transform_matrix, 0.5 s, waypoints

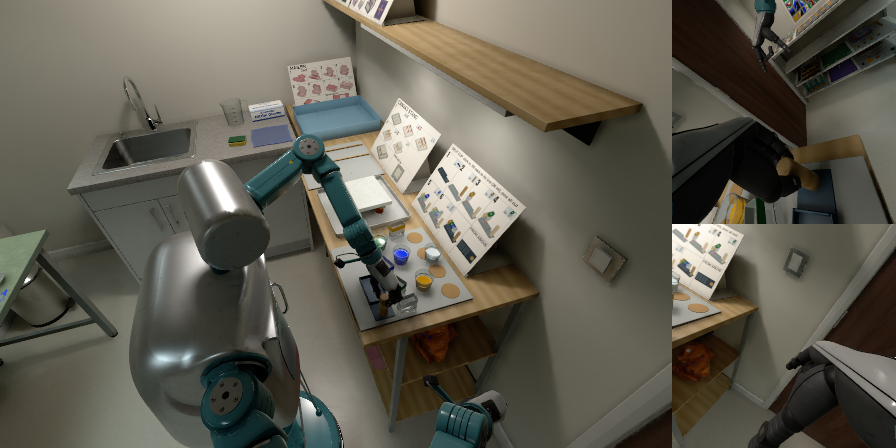R 494 -293 1026, 0 28 -96, 100 2 0, 71, tips 15 -12 123, 16 105 124, 6 43 74. L 431 60 988, 1 0 -100, -54 84 0, 19, tips 15 -29 124, 22 -64 125, 4 -62 125. Base. Camera 183 -503 1832, 16 73 -66, 96 -26 -6
right matrix: -0.023 1.000 -0.005 0.494 0.961 0.024 0.276 -0.293 0.276 0.002 -0.961 1.026; gripper: 0.071; thumb: 0.015 -0.012 0.123; index: 0.016 0.105 0.124; middle: 0.006 0.043 0.074
left matrix: -0.844 -0.537 0.009 0.431 -0.537 0.844 0.003 0.060 -0.009 -0.002 -1.000 0.988; gripper: 0.019; thumb: 0.015 -0.029 0.124; index: 0.022 -0.064 0.125; middle: 0.004 -0.062 0.125
base: 0.000 0.000 0.000

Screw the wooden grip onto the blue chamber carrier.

right matrix: -0.024 1.000 -0.005 0.495 0.961 0.024 0.276 -0.293 0.276 0.002 -0.961 1.027
left matrix: -0.946 -0.324 0.001 0.431 -0.324 0.946 0.000 0.060 -0.001 0.000 -1.000 0.985; gripper: 0.004; thumb: 0.019 -0.059 0.112; index: 0.020 -0.044 0.118; middle: 0.004 -0.053 0.121
